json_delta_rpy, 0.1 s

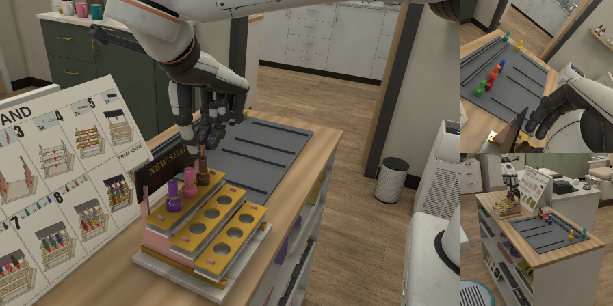R 593 158 201, -1 -3 -100, -9 -100 3, 21, tips 21 45 177, 34 87 178, 9 88 178, -14 58 85, -31 57 77. Base. Camera 299 673 509, 36 -79 -49, -90 -44 4

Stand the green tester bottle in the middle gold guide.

{"arm": {"position": {"x": 5.7, "y": -4.0, "z": 11.1}, "rotation": {"roll": 0.0, "pitch": -0.1, "yaw": 1.5}, "grip": 0.16, "ring": {"ring_x": 0.1, "ring_y": 1.1, "ring_z": -0.1}, "little": {"little_x": 0.8, "little_y": -1.3, "little_z": -0.1}}}
